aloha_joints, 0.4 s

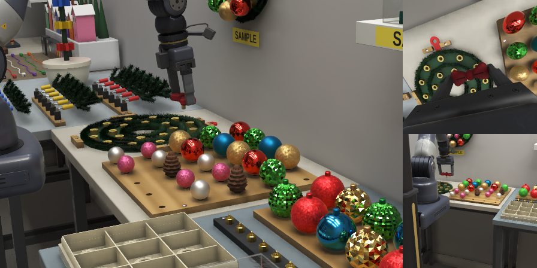R joints -13 39 88 -3 47 16, 532 101 93, 12 -1 -99, -2 -100 1, 83. Torso joints 474. Base. Camera -32 -1342 423, 37 89 -26, 92 -40 -4
[-0.227, 0.677, 1.530, -0.049, 0.825, 0.276, 0.75, 0.474, 0.000, 0.000, 0.000]

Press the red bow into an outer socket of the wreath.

[-0.343, 0.832, 1.290, -0.058, 0.910, 0.392, 0.73, 0.474, 0.000, 0.000, 0.000]
